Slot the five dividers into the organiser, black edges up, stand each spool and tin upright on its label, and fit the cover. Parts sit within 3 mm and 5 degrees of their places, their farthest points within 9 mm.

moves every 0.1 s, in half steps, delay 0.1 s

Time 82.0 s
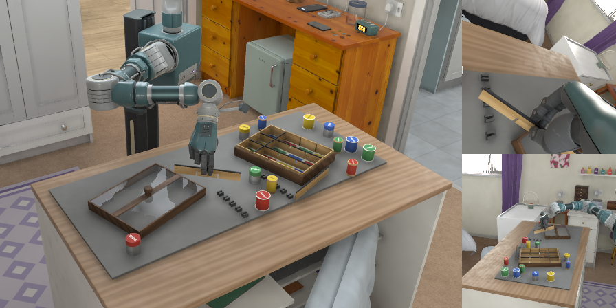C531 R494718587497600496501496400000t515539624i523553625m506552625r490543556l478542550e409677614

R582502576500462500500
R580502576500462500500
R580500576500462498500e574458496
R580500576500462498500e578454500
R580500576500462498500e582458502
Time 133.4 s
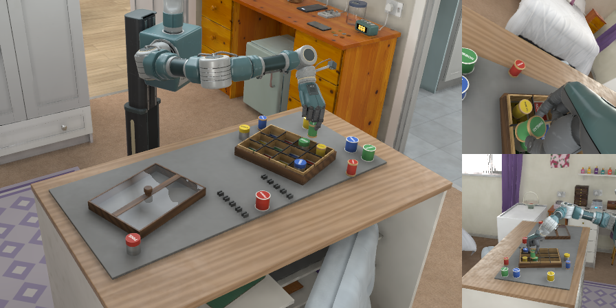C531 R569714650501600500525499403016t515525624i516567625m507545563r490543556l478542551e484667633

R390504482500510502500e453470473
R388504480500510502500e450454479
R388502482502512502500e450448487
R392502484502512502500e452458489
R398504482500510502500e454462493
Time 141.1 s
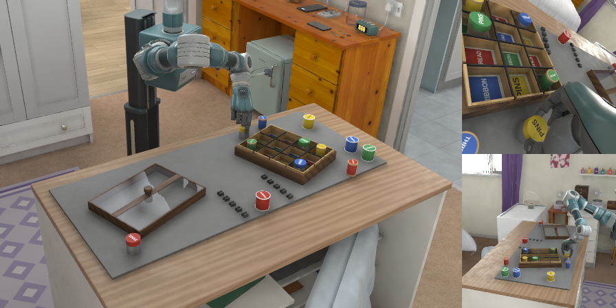C531 R519730672500600500511500401021t515521624i515571626m507543574r490540566l479539559e471650631

Rt501515497i502486496m500500497l501500497
Rt501516496i502485496m500500497r500500497
Rm500500497r500500497l501501498
Rm500500497r500500497l500500498
Rm500500497r500500497l500500498
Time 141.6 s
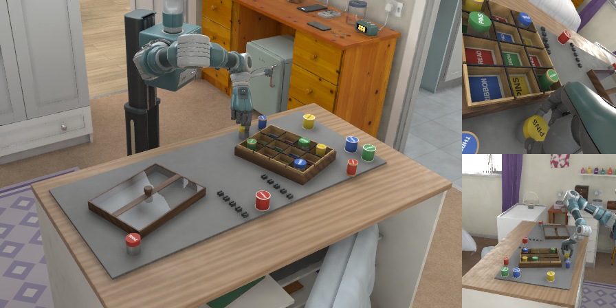C531 R519730672500600500511500401019t515523624i516569625m507544569r490540561l479540555e471650631

hold
R498498496m500500497r500501497l500501498
R498484496
R498464496
R498444496t502516497m500501498r500501499l500501499
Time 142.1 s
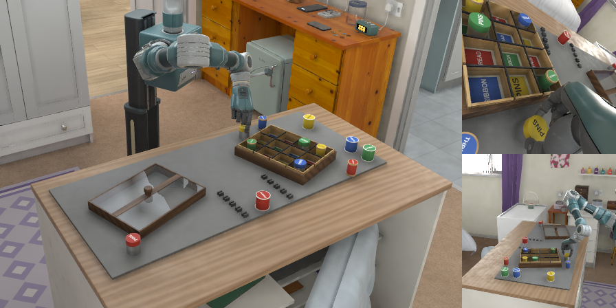C531 R519728672500600500511500401019t515523624i516569625m507544565r490541557l478541552e470649631

R504432490
R527440467e504468522
R551460443498502500500m500501499r500502499l500500499
R559482433
R555498437
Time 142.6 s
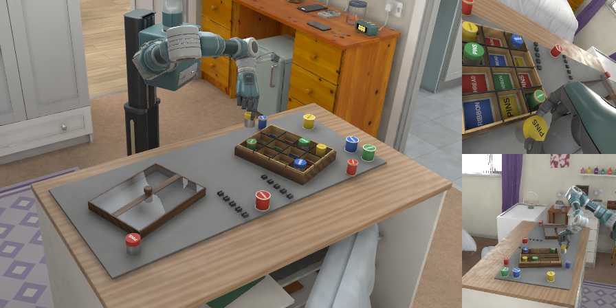C531 R526714664500600500510500401020t515523624i516569625m507545563r490542556l478542551e464645629

R537510455
R521514472
R508510488
R500506494
hold
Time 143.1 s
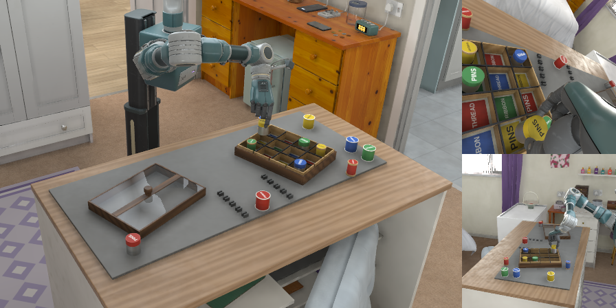C531 R534716656500600500510500401020t515523624i516569625m507545562r490543556l478542551e465648628

hold
hold
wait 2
R496514498502500500500
R496528500
R496538498504500500500
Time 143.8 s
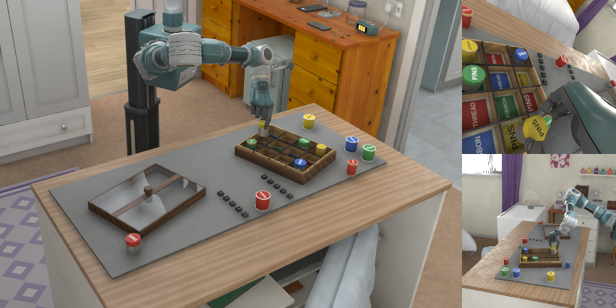C531 R534718656500600500510500401020t515523624i516569625m507545562r490543556l478542551e466649628

R498542498
R498538498
R496532498502500500500
R496524498
R496518498t501512498i501489498
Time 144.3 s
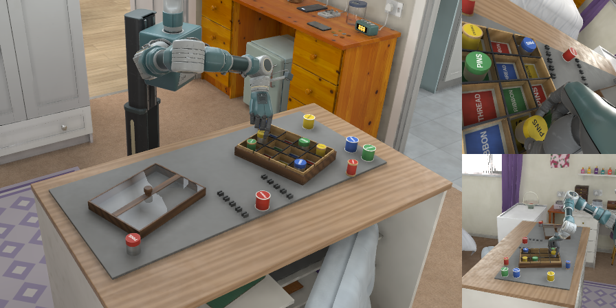C531 R534727656500600503510503401020t515523624i516569625m507545562r490543556l478542551e468654627

R498510498t500504499i500496499
Rt500499500i500501500
Rt500499500
Rt500498500i500501500
Rt500498500i500502500
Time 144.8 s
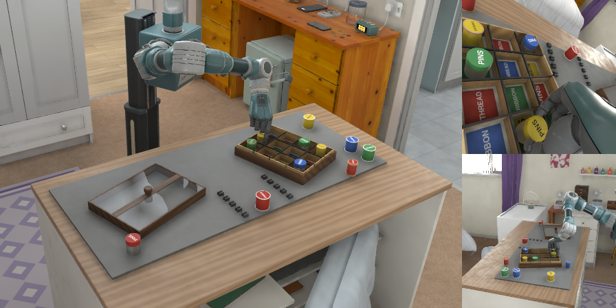C531 R534728656500600502510502401024t515519624i515572625m507545562r490543556l478542551e468654627

Rt500498500i500502500
Rm500500501
Ri500501500m500499505r500499502l500499501
Ri500501500m500499506r500498506l501498505
Ri500501500m500500506r500499504l501499504
Ri500501500m499500506r500497504l501498504
Rm499499505r500498504l500499505
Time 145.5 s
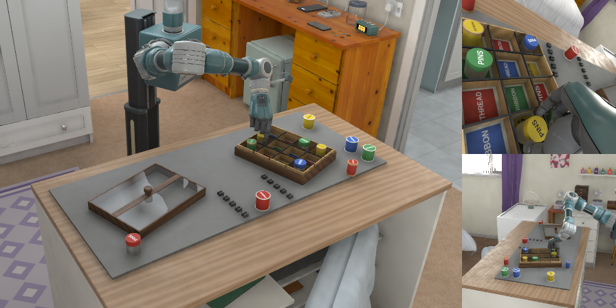C531 R534728656500600502510503401026t515518624i515574625m507545569r490541561l478540555e468654627

hold
Rl500500502
R496498498t500497500i500503500m500500501r500501501
R496486498t500493500i500507500r500501501e525480525
R500474500t500494500r500501501
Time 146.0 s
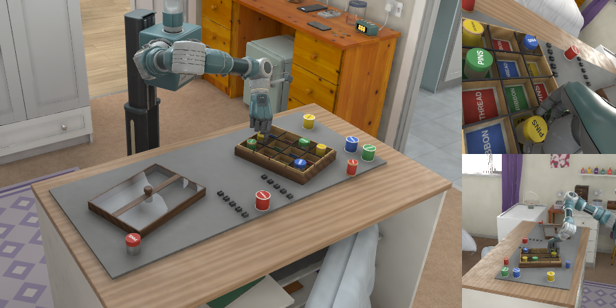C531 R534728656500600503510503401028t515517624i515577625m506543574r490540565l478539559e468653627

R514470514r500500501
R531472527
R551480545498500500500l501500501
R563490557
R569496564
